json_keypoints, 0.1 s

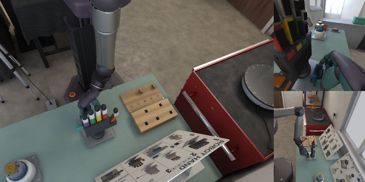R 463 -237 38, 53 -11 -84, -12 -99 5, 25, tips 15 20 124, 15 73 125, 6 45 63, -10 43 56, -22 42 51. Base. Camera 816 -347 839, -39 38 -84, 57 81 11
{"arm": {"points": [398.8, -224.1, 139.0, 465.7, -215.1, 37.3, 460.2, -259.2, 39.5], "thumb": [14.5, 19.8, 123.8], "index": [15.4, 73.2, 125.0], "middle": [6.3, 45.4, 62.6], "ring": [-10.5, 43.3, 55.7], "little": [-22.0, 41.7, 51.2]}, "base": [0.0, 0.0, 0.000]}

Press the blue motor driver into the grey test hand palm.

{"arm": {"points": [399.0, -223.2, 137.4, 465.0, -221.8, 36.1, 461.4, -250.8, 37.5], "thumb": [16.0, 34.4, 121.2], "index": [17.1, 57.4, 121.3], "middle": [6.3, 45.4, 62.5], "ring": [-10.7, 43.6, 55.5], "little": [-21.6, 41.6, 51.2]}}
